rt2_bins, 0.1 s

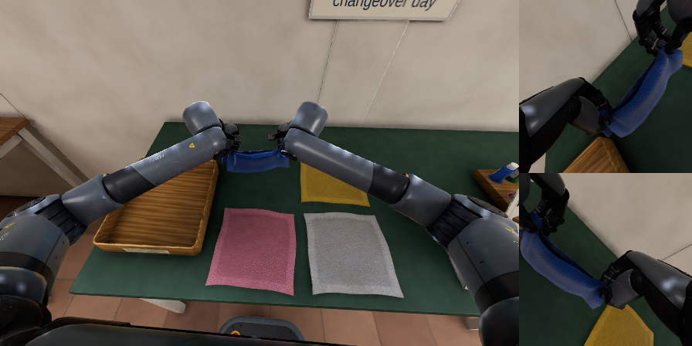R 640 -41 143, 1 1 -100, 97 23 1, 5, tips 19 40 121, 25 62 125, 6 62 125, -13 56 121. L 629 137 138, 0 0 -100, -98 19 0, 4, tips 18 -41 121, 25 -62 125, 6 -62 125, -13 -55 121. Base. Head 4 50. Camera 127 6 628, 64 5 -77, 7 -100 0

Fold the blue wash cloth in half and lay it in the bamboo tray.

0 127 129 135 128 128 128 255 128 128 128 128 128 128 128 128 128 128 128 128 127 129 134 128 128 128 255 128 128 128 128 128 128 128 128 128 128 128 128 128 128 128 128 128
